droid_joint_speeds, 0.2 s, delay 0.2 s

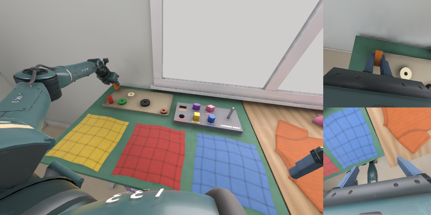R joints 106 69 -89 131 -76 98 -117, 328 -257 965, 0 0 -100, 0 -100 0, 110. L joints 85 56 -101 39 -74 44 -12, 630 602 841, 56 10 -82, 16 -99 -1, 17. Torso joints 318. Base. Head 24 41. Camera 106 34 1254, 69 31 -66, 41 -91 0

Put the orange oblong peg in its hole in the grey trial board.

[0.00, -0.01, 0.00, 0.00, 0.00, 0.00, 0.00, 0.00, 0.13, 0.16, -0.02, 0.57, 0.00, 0.04, -0.22, 1.00, -0.001, 0.000, 0.000, 0.00, 0.00, 0.00]
